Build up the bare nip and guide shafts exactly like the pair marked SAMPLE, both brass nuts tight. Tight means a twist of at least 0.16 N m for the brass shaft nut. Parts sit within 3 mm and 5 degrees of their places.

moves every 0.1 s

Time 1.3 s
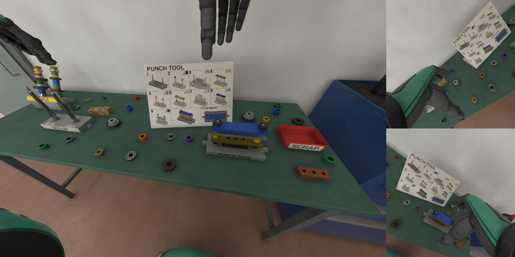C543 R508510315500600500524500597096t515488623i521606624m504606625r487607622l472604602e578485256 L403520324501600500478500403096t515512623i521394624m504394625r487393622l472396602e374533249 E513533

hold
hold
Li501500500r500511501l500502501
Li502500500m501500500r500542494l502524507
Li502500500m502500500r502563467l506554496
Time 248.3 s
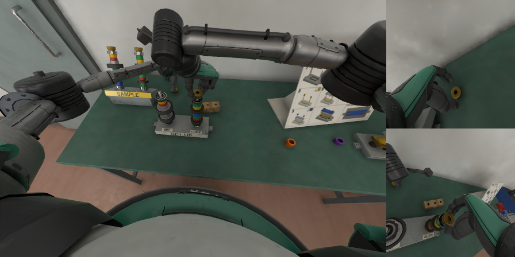C559 R503575329499600500567501574028t514524624i524567625m506568625r490543556l478542551e568527294 L473620391500600500507500400050t515486624i524421625m506421625r490460566l479461559e420552302 E508555

R497501498499555499500e455459501
R497501499499554499500e460468497
R497501499499552500500e465480497
R497501500499543500500e473489497 Le500501500
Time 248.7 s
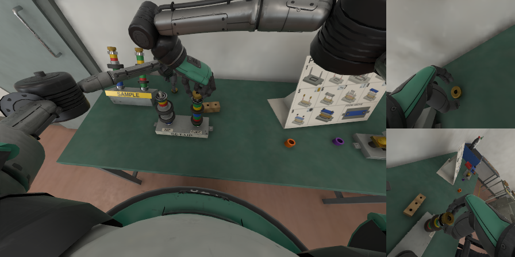C559 R504575329500600501600500497028t516524624i524568626m506567625r490543556l478542551e552514294 L473620391500600500507500400050t515486624i524421625m506421625r490460566l479461559e421552303 E508555

R497502499498533500500e474480493
R498502499498528500500e467462484
R498501499499526500500e461460479
R498500501500517500500e473478485
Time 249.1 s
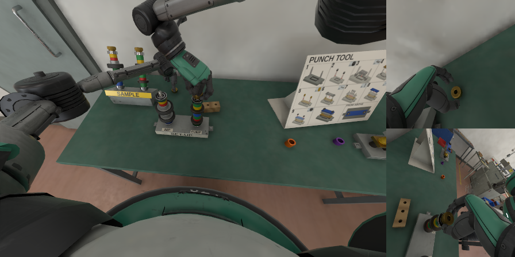C559 R504575328501600500589499454028t518524624i524568626m506566625r490543556l478542551e539501288 L473620391500600500507500400050t515486624i524421625m506421625r490460566l479461559e421552302 E508555

R498501501500507501500t501516496m500494498
hold
Rt500515496i498486496
R498501500500499500500t500512497i499489497m500495499
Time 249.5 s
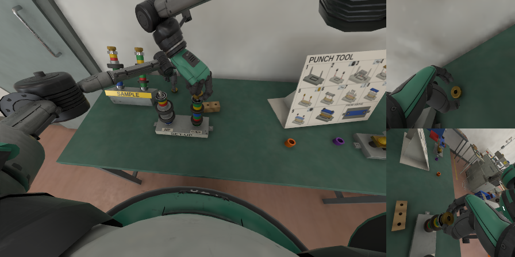C559 R503575329500600500586500449028t517524624i523568626m506566625r490543556l478542551e537499287 L473620391500600500507500400050t515486624i524421625m506421625r490460566l479461559e421552302 E508555

R499501501500492500500t500505499i500496499m500498499
R501502501499483500500t501500500i500501500m500501500e510502503
R501502501499468500500t500499500i500501500m500501500e521505507
R501501501500454500500t500498500i500502500m500502500e533509510
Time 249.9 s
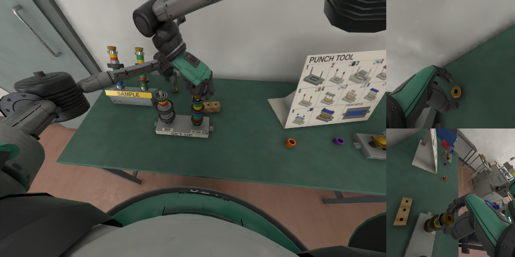C559 R504575329500600499596500471031t517522624i524569626m506568625r490543556l478542551e542500288 L473620391500600500507500400050t515486624i524421625m506421625r490460566l479461559e421552302 E508555

R500499501500447501500t500498500i500502500m500503500e539512510
R500499500500446501500t500497500i500502500e540509506
R500498500501446500500t500499500i500502500m500502500
R500498500501446500500t499501500i500503500m500502500r500499502l500499501e538495496
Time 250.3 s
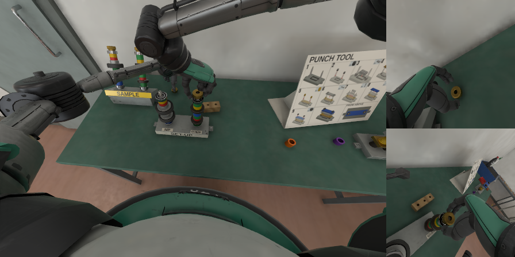C559 R504575329500600499589501546036t517520624i524572626m506571625r490543556l478542551e558502290 L473620391500600500507500400050t515486624i524421625m506421625r490460566l479461559e421552302 E508555

R499499500501446500500i500502499m500502500r500498506l501498505
R500501500500446500500t498501500r500499504l500499504
R501500500500446500500r500497504l501498504e546498487
R501500500500447501500i500499500r500498504l501498503e548501484
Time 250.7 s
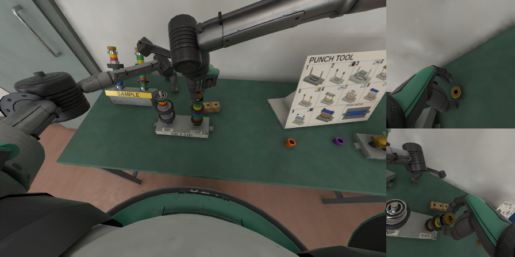C559 R504575329501600499530500596037t515521624i524573625m506572625r490541561l478540555e576501286 L473620391500600500507500400050t515486624i524421625m506421625r490460566l479461559e421552302 E508555

R501500499500447501500l501499503
R501500499500447501500e542509482
R501499500500450501500r500500502l500500501
R500499501500454501500r500501502l500500501
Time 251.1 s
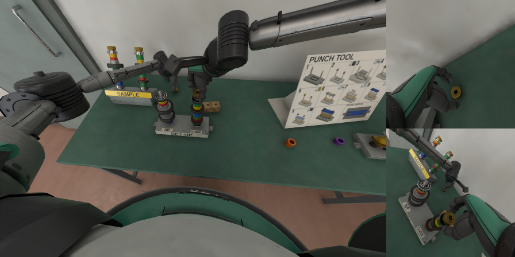C559 R504575329501600500463500593037t515521624i524572625m506573625r490539564l479539558e593504279 L473620391500600500507500400050t515486624i524421625m506421625r490460566l479461559e421552302 E508555

R500500501500457501500
R500500502500459501500
R500500502499460501500e507530504
R500500501499458501500e502546509
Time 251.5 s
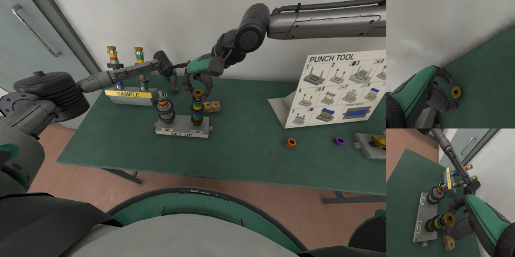C559 R504575329500600500412500548037t515521624i524572625m506573625r490540566l479539559e598513279 L473620391500600500507500400050t515486624i524421625m506421625r490460566l479461559e421552302 E508555

R501500500500454500500
R501500501500450500500
R499500501500447501500
R499500500500446501500
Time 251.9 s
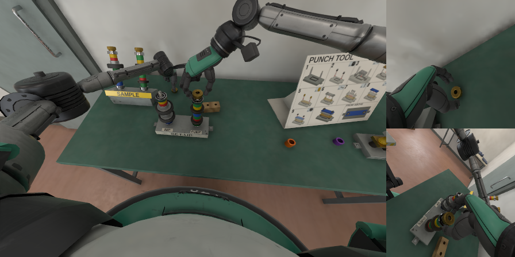C559 R504575329500600499402500481036t515521624i524572625m506573625r490540566l479539559e591528285 L473620391500600500507500400050t515486624i524421625m506421625r490460566l479461559e421552302 E508555

R499500500501445500500e455506521
R499500500501445500500
R500500500501446500500e447492517
R500500500500458499500
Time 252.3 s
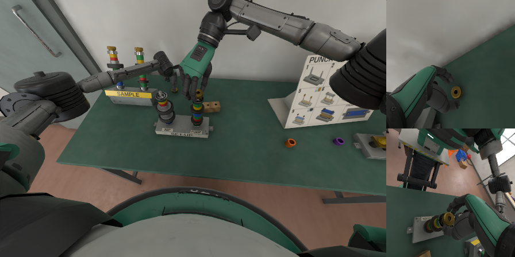C559 R504575329499600499445499417036t515521624i524572625m506573625r490540566l479539559e572529293 L473620391500600500507500400050t515486624i524421625m506421625r490460566l479461559e421552302 E508555

R500499500501478499500
hold
hold
R501500500500500499500
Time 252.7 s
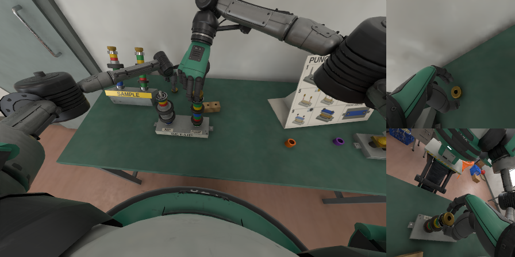C559 R504575329499600500462499408036t515521624i524572625m506573625r490540566l479539559e567528294 L473620391500600500507500400050t515486624i524421625m506421625r490460566l479461559e421552302 E508555

hold
hold
R499500500501503499500t500504500i500496500m500496500
R500500500501507499500
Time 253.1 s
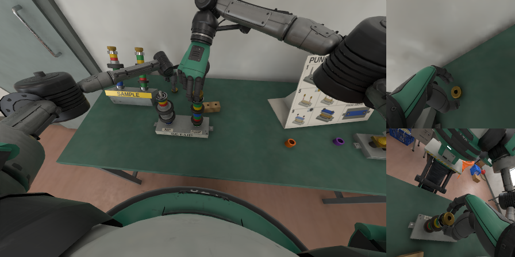C559 R504575329500600500462499408036t515521624i524572625m506572625r490540566l479539559e567528294 L473620391500600500507500400050t515486624i524421625m506421625r490460566l479461559e421552302 E508555

R501500500500511500500t500504500i500496500m500496500
R501500500500517500500t500498500i500501500m500496500
R500500500500531500500t501500500i499500500m500501500e531499492
R501499500500545500500t501508499i499497500m500497499r500500499
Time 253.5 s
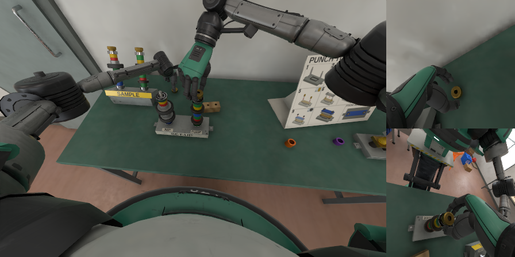C559 R504575329501600500437501422033t515522624i524570625m506569625r490540566l479539559e574529292 L473620391500600500507500400050t515486624i524421625m506421625r490460566l479461559e421552302 E508555

R501499499500553500500t502517496i499492498m500493497r500500497l501501498e549495482
R501499499500555501500t502521494i499489497m500490496
R500500499500554501500r500500497l501500497e542485477
R500499499500553501500t504520495i499489498m499490497r500500497l500500498
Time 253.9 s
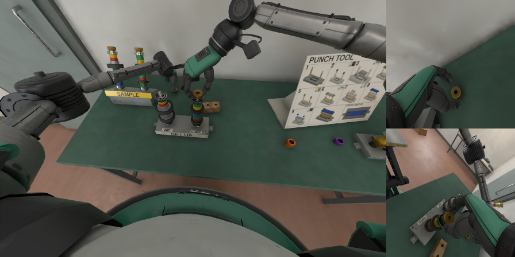C559 R504575329501600500401501488028t513525624i524569625m507568624r490540563l479539557e593525284 L473620391500600500507500400050t515486624i524421625m506421625r490460566l479461559e421552302 E508555

R499499498500549500500r500500497l500500498e521467482
R499499498501545500500r500500497l500500498
R500500498501542500500
R500500498500541500500t505521494i498490497m500491497r500501497l500501498
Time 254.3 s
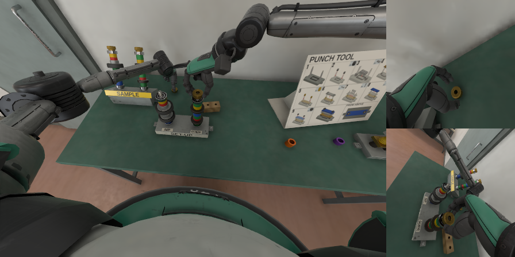C559 R504575329501600500414501552028t513525624i524568626m506567625r490540560l479539554e598512278 L473620391500600500507500400050t515486624i524421625m506421625r490460566l479461559e421552302 E508555

R499501498500540500500e495490501
R499501499500543500500
R499500499500548500500t506520494r499501498l500501498
R499500499501552499500
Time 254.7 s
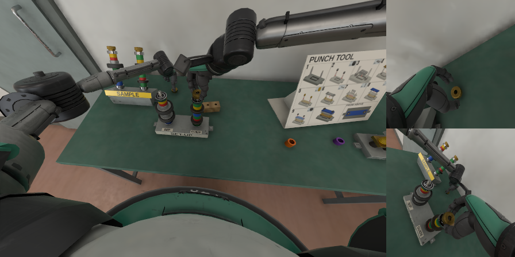C559 R504575329499600499461501592028t514525624i523569625m506567625r490541557l478541552e593508280 L473620391500600500507500400050t515486624i524421625m506421625r490460566l479461559e420552302 E508555

R499501499501553499500
R499501500500554499500i499489497r500502499l500501499
R499500500500555499500e450496518
R499500500500555498500
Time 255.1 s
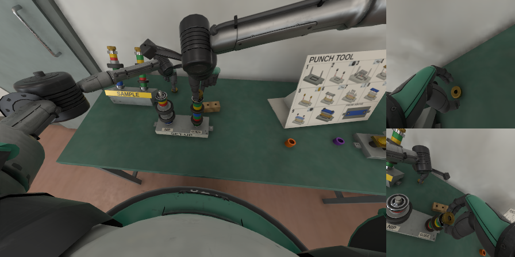C559 R504575329499600500536501593028t514525624i524568625m506567625r490543556l478542551e577506288 L473620391500600500507500400050t515486624i524421625m506421625r490460566l479461559e421552302 E508555

R499501500500554498500e449501512
R499501500500554499500
R499500501500554499500
R499500501500554499500e468525509
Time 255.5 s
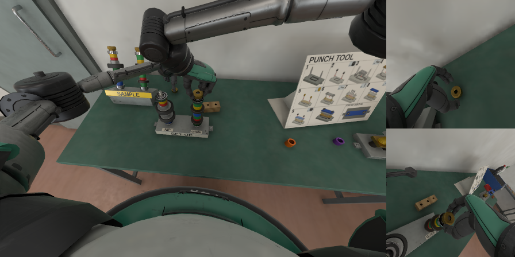C559 R504575329500600500591500541028t514525624i524568625m506567625r490543556l478542550e559509293 L473620391500600500507500400050t515486624i524421625m506421625r490460566l479461559e421552302 E508555

R499500501500554499500e470518505 Le500498500
R500500501499548500500e475504501
R500500501499537500500e477489496
R500502499499529499500e471469488
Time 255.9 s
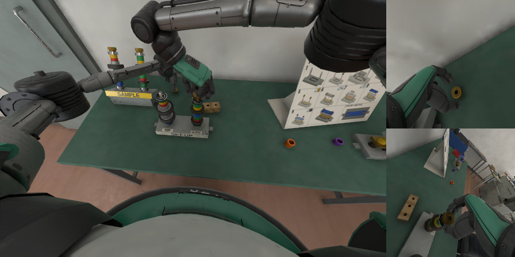C559 R504576329500600500598500481028t514525624i524568625m506567625r490543556l478542550e549512293 L473620391500600500507500400050t515486624i524421625m506421625r490460566l479461559e421552302 E508555

R500502500500527499500e463459480
R500500501501521500500e468469482
R500500502500511500500
hold
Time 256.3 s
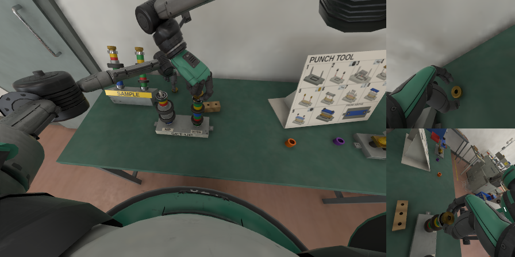C559 R504575329501600501587500450027t515525624i524569625m506567625r490543556l478542550e538500287 L473620391500600500507500400050t515486624i524421625m506421625r490460566l479461559e421552303 E508555

hold
R501500501
R500500500
hold
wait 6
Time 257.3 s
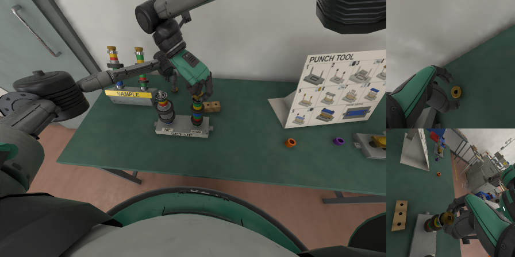C559 R504575329501600500586499449027t515525624i524569625m506567625r490543556l478542550e537500287 L473620391500600500507500400050t515486624i524421625m506421625r490460566l479461559e421552302 E508555

R501500500500492500500t502514497i499492498m500494498e506501502
R501500501500482500500t501504499i500498499m500498499e514503504
R501501501500467500500t500499500i500501500m500501500e522504506
R501501501500454501500i500501500m500502500e532508509
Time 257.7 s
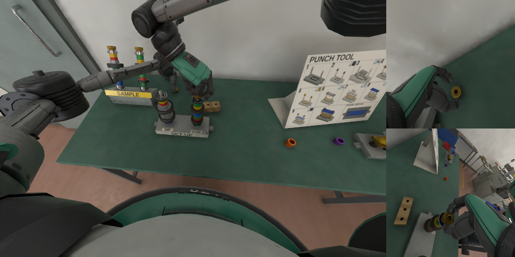C559 R504575329501600500596499473030t516524624i524570625m506568625r490543556l478542550e542501289 L473620391500600500507500400050t515486624i524421625m506421625r490460566l479461559e421552302 E508555

R501500501500447501500t500499500i500502500m500502500e541514510
R500499501501446500500t499498500i500502500m500502500e540508505
R500499500501446500500i500502500
R500499500501446500500i500501500
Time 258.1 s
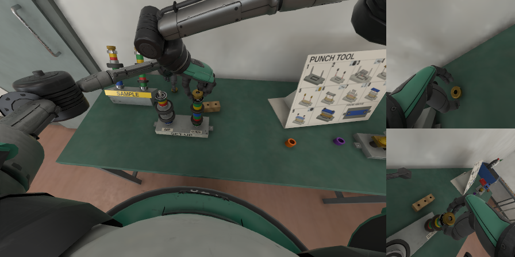C559 R504575329500600500588500548035t515521624i524572625m506570625r490543556l478542550e558503290 L473620391500600500507500400050t515486624i524421625m506421625r490460566l479461559e421552302 E508555

R500499499500446500500
R500500499500447500500m500502500r500498504l500498503
R501500500500447500500l500499503
R501500500500446500500r500499504l500499503
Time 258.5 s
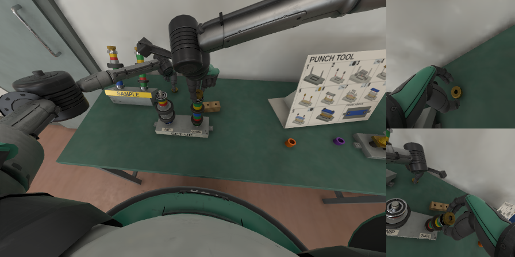C559 R504575329501600500528500596036t515521624i524572625m506572625r490541559l478541553e576501286 L473619391500600500507500400050t515486624i524421625m506421625r490460566l479461559e421552302 E508555

R500500500500446501500r500499504l501500503e547508483
R500500499499447501500r500499505l500500503
R501500500500450501500r500499505l500500503e533509484
R501500500500453501500r500500502
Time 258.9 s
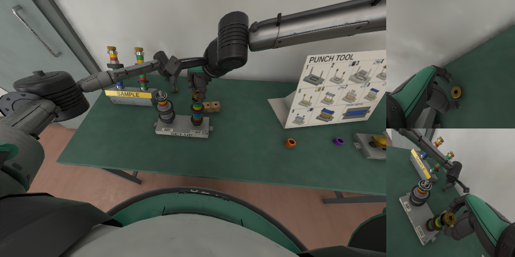C559 R503575329501600500462501592036t515521624i524572625m506572625r490540563l478541556e593505280 L473620391500600500507500400050t515486624i524421625m506421625r490460566l479461559e421552302 E508555

R500499501500456501500r500500502
R500499502499459501500l501499502
R500500502499460501500
R500500501500458500500
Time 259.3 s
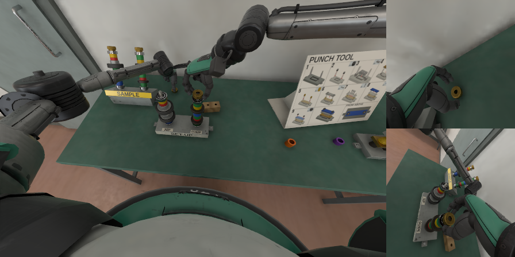C559 R504575329501600500411501546036t515521624i524572625m506572625r490540566l478540559e598513279 L473620391500600500507500400050t515486624i524421625m506421625r490460566l479461559e421552302 E508555

R500500500500456500500
R500500500500453500500
R500500501500449500500
R500500500500446501500
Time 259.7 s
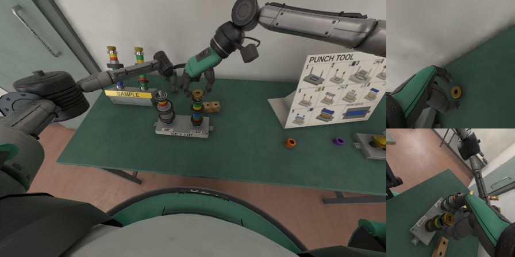C559 R504575329501600500401501490036t515521624i524572625m506572625r490540566l479540559e592525285 L473620391500600500507500400050t515486624i524421625m506421625r490460566l479461559e421552302 E508555

R499500500500446500500e456509521
R499500500500446500500
R500500500500445499500e446498516
R500500500500457499500
